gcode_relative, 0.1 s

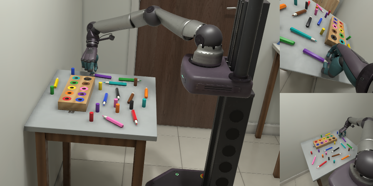R 571 -270 18, -12 2 -99, 16 99 0, 11, tips 18 28 107, 18 66 108, 6 44 74, -10 40 66, -22 39 59. Base. Camera 344 1515 790, -1 -90 -44, -100 -3 8

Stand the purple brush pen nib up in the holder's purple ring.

G91 G1 X0.4 Y-0.4 Z-1.5 A0.0 B0.0 C0.0 S10.9
